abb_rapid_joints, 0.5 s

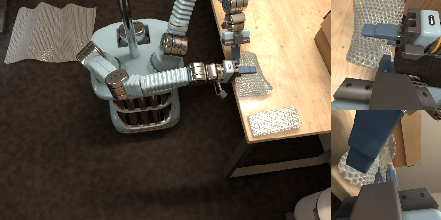R joints -30 71 71 62 -57 22 -93, 379 469 893, 0 99 -16, 9 15 98, 9. L joints -4 -37 -14 109 -18 62 -17, 320 421 883, 67 0 -74, 0 -100 0, 0. Torso joints 241. Camera 950 89 1930, -40 2 -91, 14 99 -4
T_ROB_R: MoveAbsJ [-29.8,71.1,71.1,61.8,-57.2,22.4,-93.2], vmax, fine, tool0;
T_ROB_R: g_MoveTo 8.7;
T_ROB_L: MoveAbsJ [-4.3,-37.1,-14.2,109.3,-17.9,61.9,-16.7], vmax, fine, tool0;
T_ROB_L: g_MoveTo 0.0;
Set_torso [241.5];

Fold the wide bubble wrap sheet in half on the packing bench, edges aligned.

T_ROB_R: MoveAbsJ [-28.8,71.7,70.7,63.8,-58.9,20.9,-96.5], vmax, fine, tool0;
T_ROB_R: g_MoveTo 5.4;
T_ROB_L: MoveAbsJ [-4.3,-37.0,-14.3,109.3,-17.8,61.9,-16.7], vmax, fine, tool0;
